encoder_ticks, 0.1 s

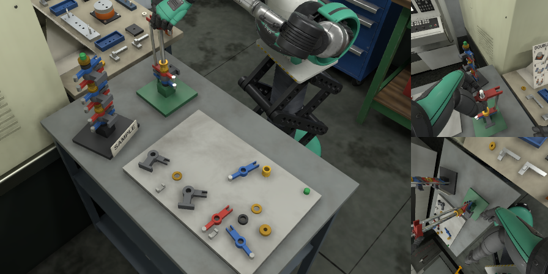R joints 0 76 30 119 122 -81 105, 404 -236 247, -2 99 -17, 40 -15 -90, 96, tips 15 -12 123, 21 106 124, 4 106 125, -13 107 122, -28 104 102. L joints 132 23 -92 100 83 -73 106, 503 -85 322, 11 -47 -88, -97 -25 1, 14, tips 15 -26 124, 15 -66 126, 6 -45 63, -10 -43 56, -22 -41 51. Torso joints 230. Base. Camera 918 925 1079, -31 -55 -77, -86 50 -1
2053,2916,2386,3404,3431,1126,3242,96,15,-12,123,21,106,124,4,106,125,-13,107,122,-28,104,102,3549,2305,997,3182,2995,1219,3259,14,15,-26,124,15,-66,126,6,-45,63,-10,-43,56,-22,-41,51,230,0,0,2048

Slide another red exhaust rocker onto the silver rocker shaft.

2053,2915,2386,3404,3431,1126,3242,96,15,-12,123,21,106,124,4,106,125,-13,107,122,-28,104,102,3545,2307,992,3193,2984,1221,3275,0,16,-36,122,17,-55,123,6,-45,63,-10,-43,56,-21,-41,52,230,0,0,2048
